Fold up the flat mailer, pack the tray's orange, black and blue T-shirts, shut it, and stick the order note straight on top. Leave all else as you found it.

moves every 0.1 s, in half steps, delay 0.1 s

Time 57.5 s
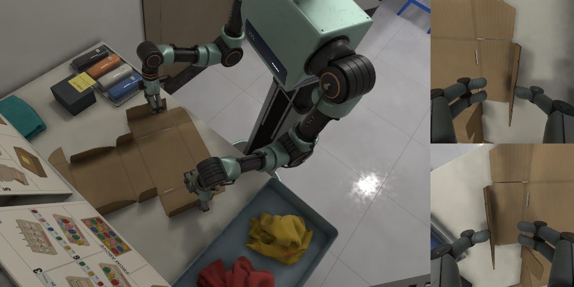C559 R469751438500599483547485413042t500472628i512531631m488531630e537712483 L514751350487599510544515412042t500528628i512469631m488469631e590712379

R487512533 L516514470
R482518541 L522518462
R486518542 L524516463
R510494532498502494500 L532494488504500499500
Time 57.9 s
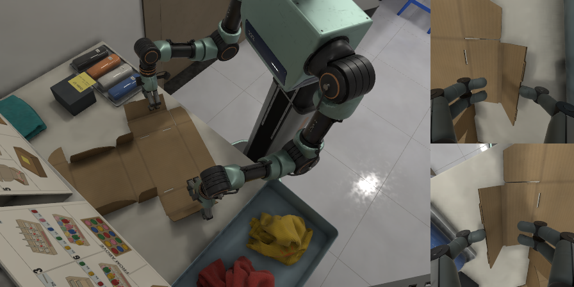C559 R465754446501599483547485413048t500465631i512531631m488531630e533712493 L518754343487599510544515412049t500535631i512469631m488469631e596712370

R540466525497500493500t500502500 L543466518507500497500t500498500
R568466521497500493500t500502498 L558466544507500497500t500497499
R584484517499500492500t500502498 L565484556507502497500t500497498
R586508507499500492500 L559508565507502495500
